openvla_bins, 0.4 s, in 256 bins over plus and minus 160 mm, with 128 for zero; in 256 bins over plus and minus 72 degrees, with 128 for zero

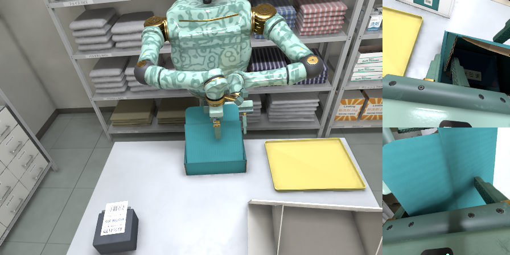R 103 -14 998, 13 66 74, -3 74 -67, 110. L 196 16 1015, 5 99 -15, -99 6 12, 24. Base. Camera 827, -11 -74 -66

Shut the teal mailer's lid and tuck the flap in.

128 128 130 128 127 127 255 130 107 131 134 144 135 58 128 128 128
